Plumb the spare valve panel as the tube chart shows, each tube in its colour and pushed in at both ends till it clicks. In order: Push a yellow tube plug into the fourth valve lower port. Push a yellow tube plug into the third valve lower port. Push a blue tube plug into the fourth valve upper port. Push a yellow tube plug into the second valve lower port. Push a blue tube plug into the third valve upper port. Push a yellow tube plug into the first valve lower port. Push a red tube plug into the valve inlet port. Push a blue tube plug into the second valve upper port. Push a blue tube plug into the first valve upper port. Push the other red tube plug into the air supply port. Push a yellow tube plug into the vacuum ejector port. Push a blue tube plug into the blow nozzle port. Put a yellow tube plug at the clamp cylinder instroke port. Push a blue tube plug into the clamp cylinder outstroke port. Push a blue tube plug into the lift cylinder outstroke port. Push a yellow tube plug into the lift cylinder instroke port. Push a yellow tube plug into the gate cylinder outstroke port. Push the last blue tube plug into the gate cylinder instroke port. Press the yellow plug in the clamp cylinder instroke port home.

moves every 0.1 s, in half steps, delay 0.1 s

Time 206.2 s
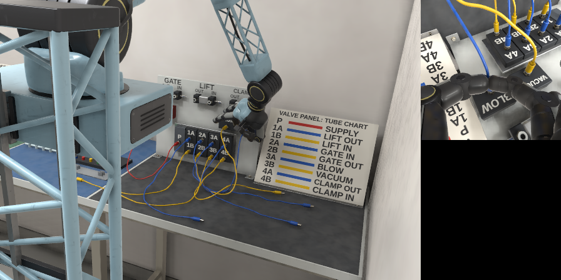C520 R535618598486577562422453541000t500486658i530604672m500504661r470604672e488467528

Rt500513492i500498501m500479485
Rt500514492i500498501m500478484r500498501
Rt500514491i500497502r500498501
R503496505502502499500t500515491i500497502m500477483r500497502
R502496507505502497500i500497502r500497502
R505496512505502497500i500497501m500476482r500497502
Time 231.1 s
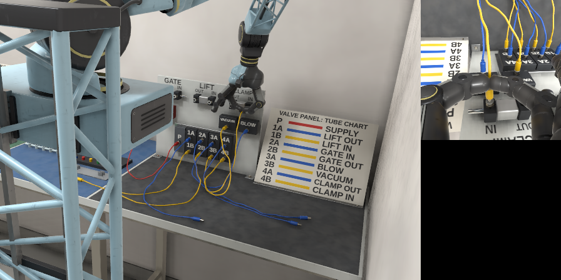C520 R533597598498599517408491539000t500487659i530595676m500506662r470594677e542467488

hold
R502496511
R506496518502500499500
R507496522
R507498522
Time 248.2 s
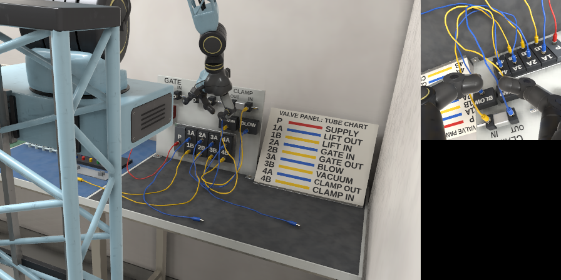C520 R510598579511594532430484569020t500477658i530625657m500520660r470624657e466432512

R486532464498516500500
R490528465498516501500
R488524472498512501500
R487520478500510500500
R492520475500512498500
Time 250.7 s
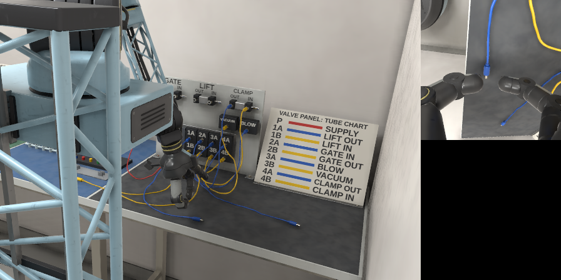C520 R492652528528596504521490597020t500477658i530625657m500520660r470624657e429479537

R515568499500510502500t500505497i500495504m500492496r500495504
R510564500500508502500t500500499i500500501m500499500r500501500
R506548499t500503499i500498502m500495498r500498502
R502532500t500500501i500503498m500503502r500503498
R500516500t500500501
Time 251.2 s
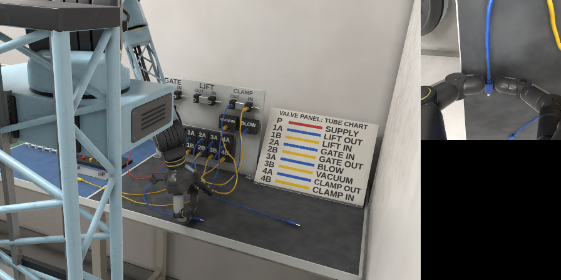C520 R495666528528596501528491596012t500480657i530623658m500515659r470623658e434492541

hold
Rt500498503
R500506502
Rt500497504
Rt500499503m500499500
R500504502t500502502m500495500
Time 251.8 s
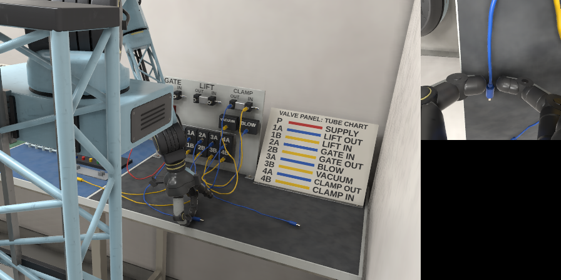C520 R495667527528596501527492596013t500482656i530625657m500518660r470623658e435494541

R500502502t500503502
Rm500495500
Rt500503501m500495500
Rt500503501m500495500
Rt500503501m500495500
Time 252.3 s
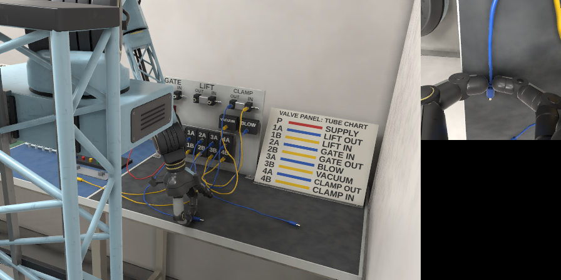C520 R495667527528596501527491596003t500485657i530625657m500511660r470623658e434494541

Rt500503501m500495500
Rt500503501m500495500
R501496504t500502499i500499501m500495497
R501488504t500508496i500496503m500486491r500498502
R502474500t500513492i500492507m500479485r500494505
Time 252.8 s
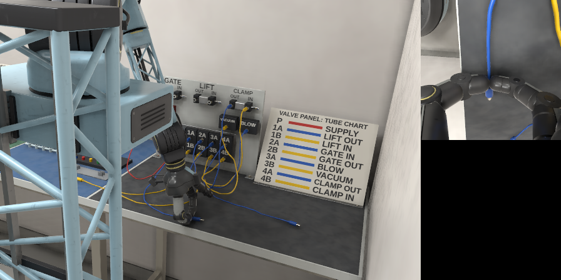C520 R495667528528596501527491596000t500486658i530624657m500507661r470623658e434493541

R500460500t500510494i500493506m500483489r500490508
R500450500t500507497i500492506m500488493r500491507
R502448500t500507496i500492506r500492506
R502464499i500492506r500492505
Ri500492505r500493504
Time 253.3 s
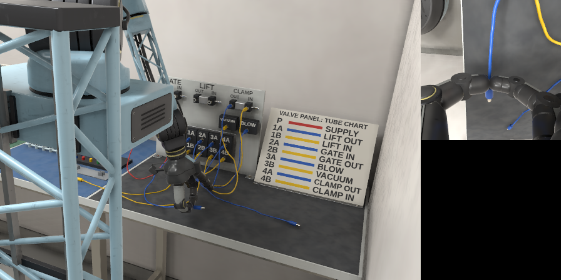C520 R495656528528596501527491596000t500486658i530613667m500507661r470611668e435483539

R500498500t500508496i500495504m500486492r500494504
Rt500507496m500488492r500493504
R500496502i500497502
R496484517502490500500i500498501m500487492r500497501
R492468539504478501500r500498501
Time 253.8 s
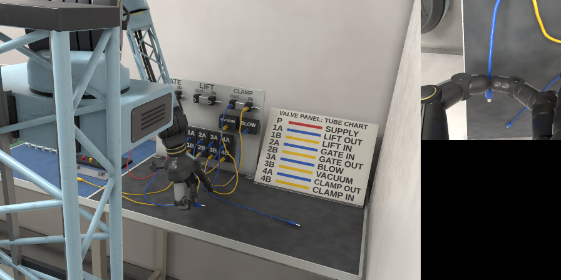C520 R495655528528596501527491596000t500486658i530605672m500507661r470601674e435481538

R486446567506462501500t500508495i500499500m500486491r500497501
R480430584505450503500t500510494i500498501m500484489e494430474
R478418600507444506500t500511494i500497501m500482488r500497501e514414468
R479414604507442506500t500513492i500496502m500480486r500497501
R481416602506442508500t500514491m500477484
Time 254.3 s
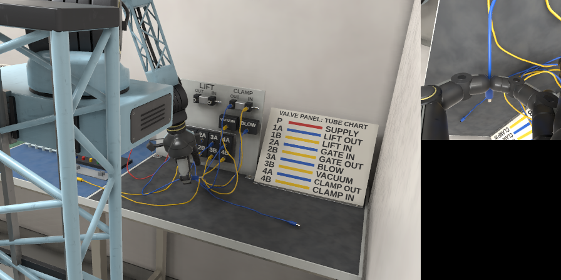C520 R490639548522596516489486598000t500487658i530601673m500507661r470597675e434466533

R481420596504444507500t500515490i500496502m500475482
R488438573502458507500
R493460548503474505500
R493476529501484504500i500498501e547478485
R492480525501486502500t500515491i500498501m500476483e536484488
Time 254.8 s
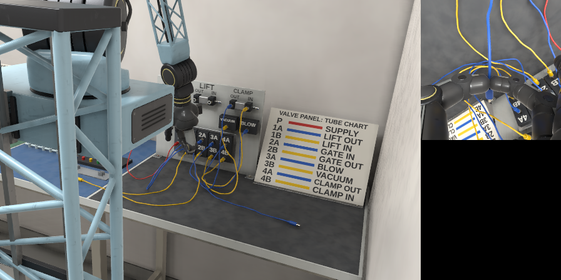C520 R486623567510597524454482587000t500487658i530597675m500507661r470595676e452447524

R496480526501486502500r500499500e540484487
R496480524501486504500t500516490m500475482e549484485
R494480523501486504500i500499500e562484480
R494480523501486502500e586484476
R497478528503486503500i500499500r500501500e560488482
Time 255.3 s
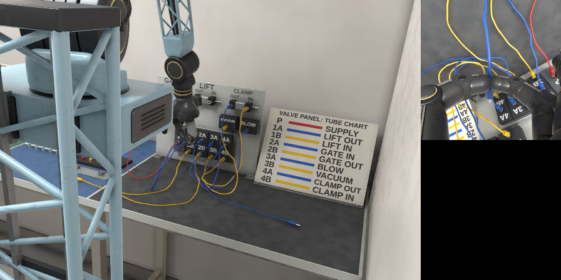C520 R484618573504597526444481581000t500487658i530595676m500507661r470594676e463443521

R500478527501486502500e488492497
R492480525499484504500t500515491i500499500m500476483e445496507
R488478526499484504500t500511493i500497501m500481487r500497501e439496506
R494478523500486502500t500509495m500485491e456498504
R499480520500486502500t500510494i500499500m500483489r500498501
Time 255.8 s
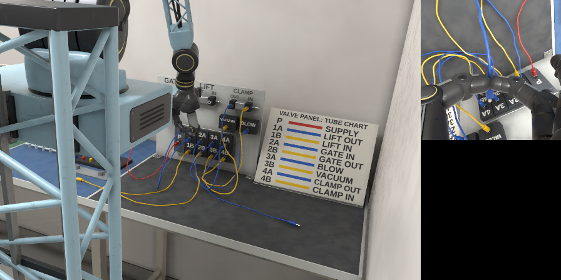C520 R482613580499596527435479573000t500487658i530593677m500507661r470593677e462441519

R496480524501486502500t500508495m500486491
R492482525501486502500i500501500r500501500
R493478527500486500500i500502500
R492458551499472504500
R483438580501454506500t500509495m500485491r500501499
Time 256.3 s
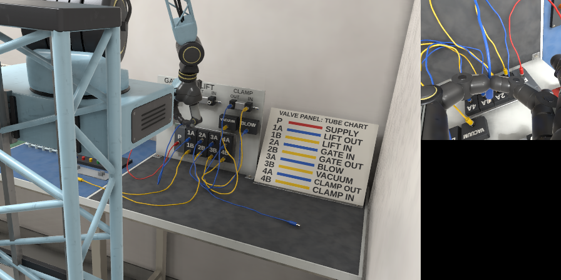C520 R481608586494596526426478563000t500487659i530594677m500507662r470593677e456440520

R491440597501452506500t500510494i500501499m500483489
R504460596499464506500t500512493m500480487
R513484581499480504500t500513492m500478485
R517500566t500515490m500476483
R513506540502498500500
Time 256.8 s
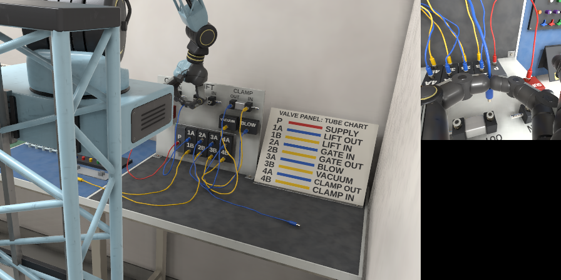C520 R481597608482596521411475538000t500487659i530595676m500507662r470594676e452446524

Rt500514491i500499501m500478484r500500501
Rt500512493m500481487r500499501
Rt500509495i500497501m500486491r500497501
Rt500508495i500499500r500499500
hold
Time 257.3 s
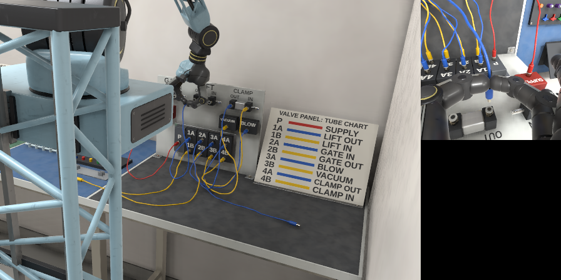C520 R482598612482596522411474538000t500487659i530593677m500507662r470592677e453450526

hold
R504496509i500501500r500501500
R506494516500502500500r500501500
R507496520
R506498518
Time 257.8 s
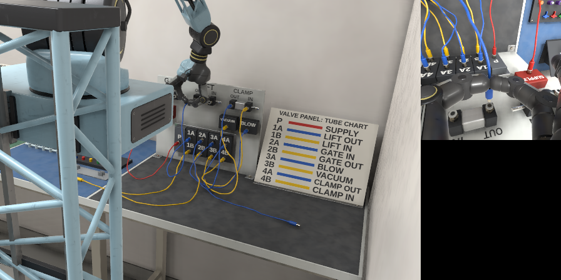C520 R483597614482596522411474539000t500487659i530594677m500507662r470594677e453451526

R505502514
R505502514
R504502509
R502500507
R502498507
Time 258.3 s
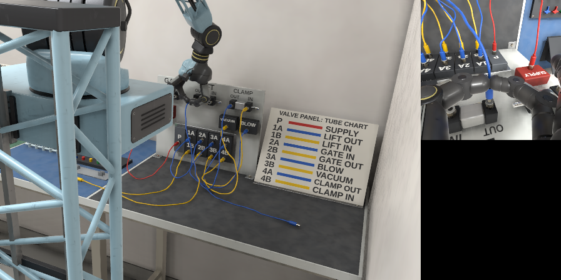C520 R484598617482596522411474539000t500487659i530594677m500507662r470594677e453454528

Rt500510494i500501500m500484489r500501500
R503498505t500512493m500482488
Rt500513492m500479486
Rt500514491m500477484
Rt500516490m500475482
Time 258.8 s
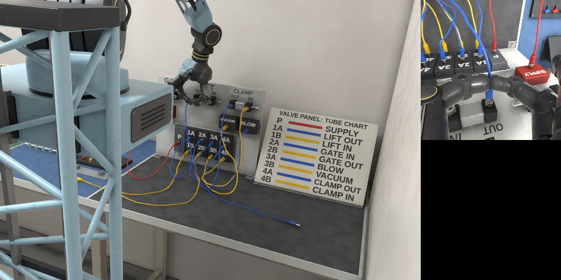C520 R484598617482596522411474539000t500487659i530595677m500507662r470595676e453454528

Rt500516489m500474481
hold
R503500505t500517489
R504498509502500500500
R506496516504500499500
R508496518m500474480
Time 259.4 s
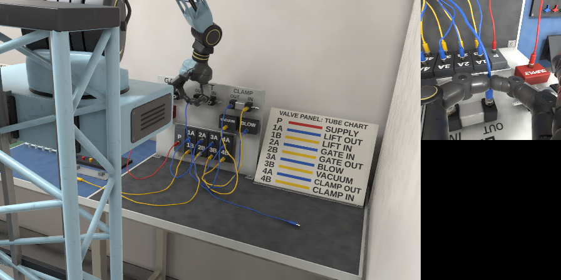C520 R485598618482596523412474539000t500487659i530595677m500507662r470595677e453454528

R508496518
R508498518
hold
R501496502
R499498494
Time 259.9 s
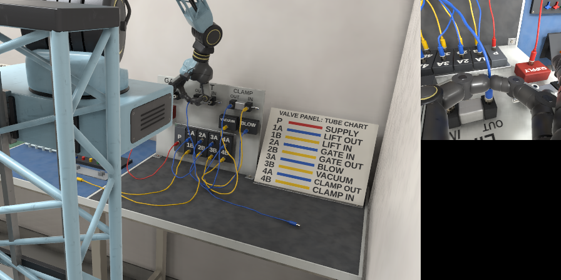C520 R485597619482596524411474538000t500487659i530595677m500507662r470595677e454455529

R498498491
Rt500515490m500476482r500499500
Rt500516489m500475481
Rm500474481
Ri500500499r500501499
Rt500510492i500508496m500483486r500508496
Rt500499496i500520488m500500494r500517491
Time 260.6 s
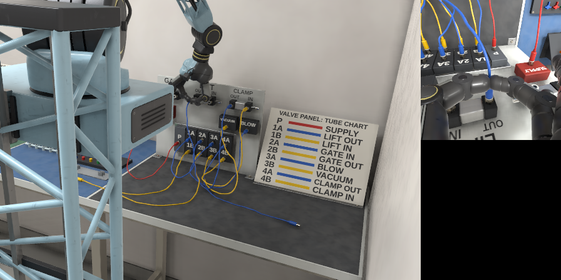C520 R485597619482595524411474538000t500488659i530595677m500507662r470594676e453454528

Rt500491500i500522486m500512498r500523487
Rt500489501i500519486m500514499r500521485
Rt500490501i500512491m500513501r500514489
R500500500t500496500m500506501r500508493
Ri500504497m500501500
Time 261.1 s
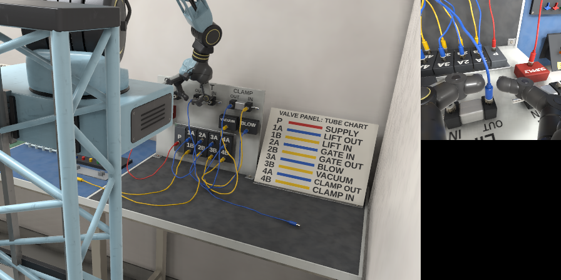C520 R485597618482595524411474538018t500478658i530621660m500519660r470621660e453453528

hold
Rm500499500
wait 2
R500498498
R495484486
R488468472500496500500
R471454450501486496500
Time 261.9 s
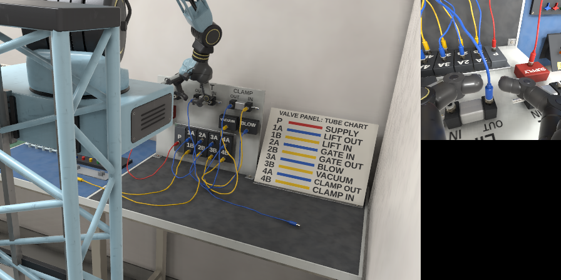C520 R485596618482595524411474538020t500477658i530625657m500520660r470625657e453452527

R452456435501476494500
R425490434501470494500e476450465
R404534446499468494500e477480484
R393566456499468494500e475504502
R392572461501470494500
